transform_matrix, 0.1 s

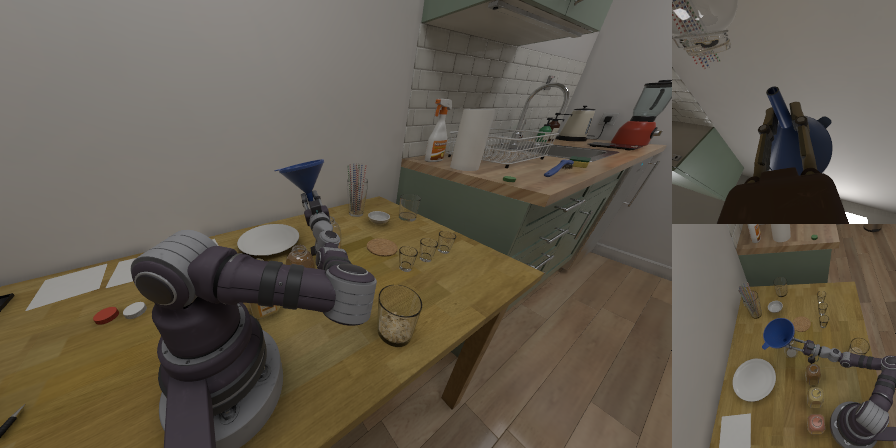R 271 247 942, 25 96 15, -95 28 -17, 17. Camera 47 -262 1155, 45 76 -47, 86 -51 0
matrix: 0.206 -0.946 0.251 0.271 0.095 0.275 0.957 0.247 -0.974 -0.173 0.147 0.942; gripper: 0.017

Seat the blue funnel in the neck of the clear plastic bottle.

matrix: 0.064 -0.970 0.235 0.272 0.158 0.243 0.957 0.244 -0.985 -0.024 0.169 0.936; gripper: 0.000
